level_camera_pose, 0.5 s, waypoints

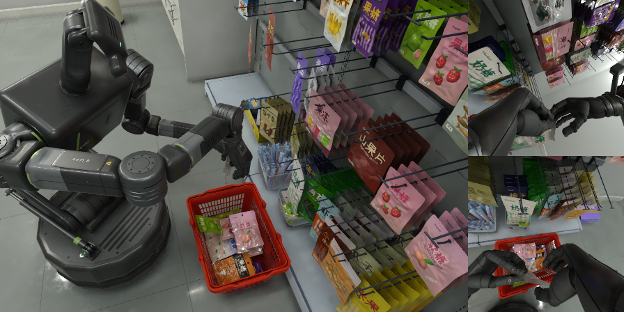R -1 777 708, -40 88 27, 79 48 -39, 45, tips 15 17 125, 21 76 125, 4 77 125, -13 77 121, -28 79 109. L -1 794 762, -5 -33 -94, -100 -2 6, 0, tips 13 -39 126, 22 -49 125, 3 -50 126, -13 -47 122, -28 -49 110. Camera 1370, 1 72 69, 100 -1 0
R500694427460588527579548461045t500500500i500500500m500500500r500500500l500500500 L500699441495467406400498506000t500500500i500500500m500500500r500500500l500500500

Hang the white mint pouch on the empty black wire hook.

R499692426 L500698441t502487496i498507497m501505497l500499500
